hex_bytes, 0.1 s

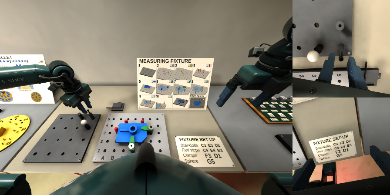R 306 236 221, 0 100 0, 100 0 0, 110. L -299 381 314, 0 100 0, 26 0 96, 25. Base. Head 0 44. Camera 478, 0 69 72, 100 0 0

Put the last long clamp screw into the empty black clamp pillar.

800800800800800800000800800808800800800FB9800800800800800
